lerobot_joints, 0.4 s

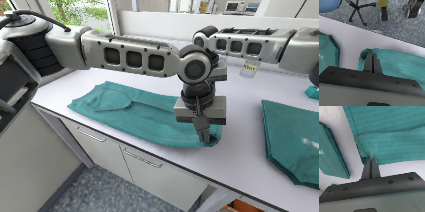R joints 101 14 -106 61 97 -101 61, 537 -156 102, -10 -31 -94, 28 90 -33, 3. L joints 102 10 -96 101 107 -66 72, 340 -95 103, -10 -31 -95, 27 91 -32, 2. Torso joints 417. Base. Head 6 41. Camera 124 9 398, 75 7 -66, 10 -100 0
{"right_j1.pos": 101.3, "right_j2.pos": 14.3, "right_j3.pos": -105.8, "right_j4.pos": 60.9, "right_j5.pos": 96.7, "right_j6.pos": -101.1, "right_j7.pos": 60.8, "right_grip.pos": 3, "left_j1.pos": 101.9, "left_j2.pos": 10.2, "left_j3.pos": -96.5, "left_j4.pos": 101.4, "left_j5.pos": 106.9, "left_j6.pos": -65.7, "left_j7.pos": 71.6, "left_grip.pos": 2, "t1.pos": 416.8, "forward.pos": 0.0, "left.pos": 0.0, "turn_left.pos": 0.0, "pan.pos": 5.7, "tilt.pos": 41.3}

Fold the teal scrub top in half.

{"right_j1.pos": 104.1, "right_j2.pos": 17.4, "right_j3.pos": -106.8, "right_j4.pos": 64.7, "right_j5.pos": 96.8, "right_j6.pos": -104.7, "right_j7.pos": 61.0, "right_grip.pos": 1, "left_j1.pos": 101.9, "left_j2.pos": 8.2, "left_j3.pos": -93.3, "left_j4.pos": 100.2, "left_j5.pos": 108.4, "left_j6.pos": -64.6, "left_j7.pos": 72.4, "left_grip.pos": 2, "t1.pos": 416.5, "forward.pos": 0.0, "left.pos": 0.0, "turn_left.pos": 0.0, "pan.pos": 5.6, "tilt.pos": 41.3}
